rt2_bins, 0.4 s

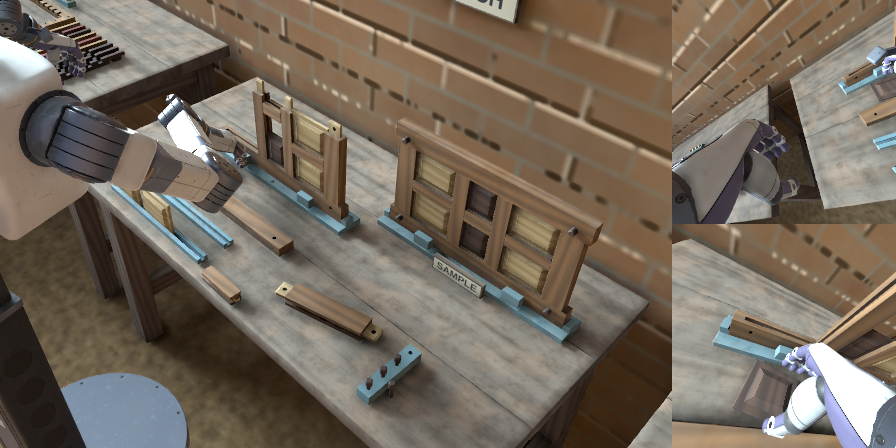R 600 29 37, 4 13 -99, 88 -48 -2, 81, tips 14 -2 124, 21 94 126, 4 94 125, -13 97 122, -27 96 106. L 458 371 253, 0 0 -100, -100 0 0, 40, tips 15 -19 124, 21 -74 125, 4 -74 126, -13 -75 122, -27 -77 109. Base. Camera -447 -1008 1098, 63 41 -66, 55 -84 1

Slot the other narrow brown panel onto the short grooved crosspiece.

0 127 129 128 128 128 128 19 129 126 128 128 128 128 128 129 128 128 128 128 128 128 128 128 128 128 128 128 128 149 128 128 128 128 128 128 128 128 128 128 128 128 128 128 128 128 128 128
